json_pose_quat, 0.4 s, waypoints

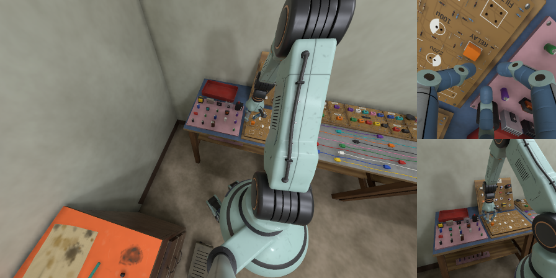R 338 -309 64, 0 -1 -100, 69 73 -1, 32, tips 0 -24 146, 21 12 147, -21 12 147. Base. Head -32 61. Camera 28 176 728, 41 -26 -87, -53 -85 0
{"arm": {"position": [0.338, -0.309, 0.064], "rotation": [0.001, 0.369, 0.929, -0.003], "gripper": 0.032, "thumb": [0.000, -0.024, 0.146], "index": [0.021, 0.012, 0.147], "middle": [-0.021, 0.012, 0.147]}, "base": [0.000, 0.000, 0.000], "head": [-0.557, 1.065]}

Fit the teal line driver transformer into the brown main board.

{"arm": {"position": [0.459, -0.229, 0.069], "rotation": [0.001, 0.265, 0.964, -0.001]}, "head": [-0.557, 1.063]}
